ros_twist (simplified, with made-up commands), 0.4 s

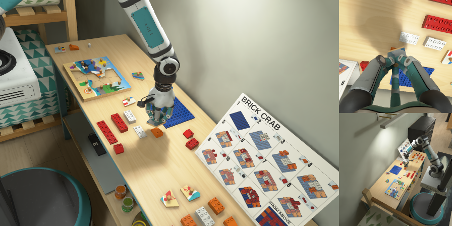R 538 -204 99, 0 -1 -100, 69 73 0, 8, tips 0 -10 147, 11 -3 148, 8 10 147, -8 10 147, -11 -4 146. Base. Camera 68 -768 792, 51 55 -67, 81 -56 16

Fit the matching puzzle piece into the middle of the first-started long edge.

twist: {linear: {x: -0.008, y: 0.271, z: 0.006}, angular: {x: 0.01, y: 0.00, z: -1.45}}
gripper: {position: 0.000}
thumb: {thumb_x: 0.000, thumb_y: 0.000, thumb_z: 0.000}
index: {index_x: 0.000, index_y: 0.000, index_z: 0.000}
middle: {middle_x: 0.000, middle_y: 0.000, middle_z: 0.000}
ring: {ring_x: 0.000, ring_y: 0.000, ring_z: 0.000}
little: {little_x: 0.000, little_y: 0.000, little_z: 0.000}
cmd_vel: {linear: {x: 0.000, y: 0.000}, angular: {z: 0.000}}
